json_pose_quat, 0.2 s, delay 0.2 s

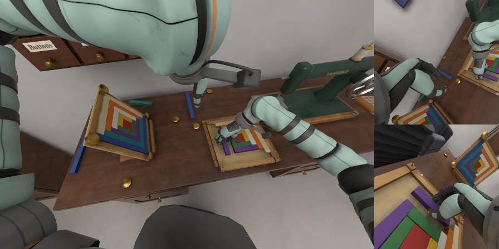R 479 -70 24, 1 1 -100, -36 93 0, 15, tips 13 26 104, 19 54 105, 5 53 105. L 431 42 303, 0 0 -100, -100 0 0, 26, tips 12 -20 104, 20 -58 105, 5 -59 106. Base. Head 11 41. Camera 207 16 513, 56 15 -82, 19 -98 -5
{"right": {"position": [0.479, -0.070, 0.024], "rotation": [0.004, -0.185, 0.983, 0.003], "gripper": 0.015, "thumb": [0.013, 0.026, 0.104], "index": [0.019, 0.054, 0.105], "middle": [0.005, 0.053, 0.105]}, "left": {"position": [0.431, 0.042, 0.303], "rotation": [0.001, 0.707, -0.708, -0.001], "gripper": 0.026, "thumb": [0.012, -0.020, 0.104], "index": [0.020, -0.058, 0.105], "middle": [0.005, -0.059, 0.106]}, "base": [0.000, 0.000, 0.000], "head": [0.200, 0.722]}

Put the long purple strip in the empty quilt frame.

{"right": {"position": [0.480, -0.069, 0.021], "gripper": 0.020, "thumb": [0.013, 0.022, 0.104], "index": [0.020, 0.057, 0.105], "middle": [0.005, 0.056, 0.105]}, "left": {"position": [0.430, 0.042, 0.303], "rotation": [0.000, 0.706, -0.708, 0.000], "gripper": 0.025, "thumb": [0.012, -0.021, 0.104]}}
